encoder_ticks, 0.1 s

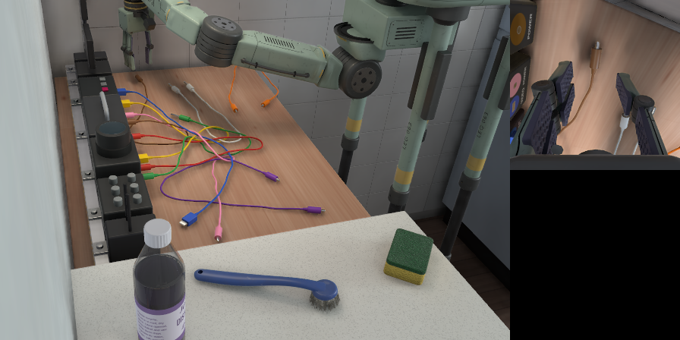R joints 0 103 83 71 -101 -101 -2, 710 -361 70, -1 0 -100, -95 -33 1, 47. Torso joints 576. Base. Camera 930 1130 714, -31 -77 -56, -94 33 7
2049,3224,2991,2856,901,895,2024,47,576,0,0,2048

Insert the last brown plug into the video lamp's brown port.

2053,3222,2988,2855,903,898,2033,47,576,0,0,2048
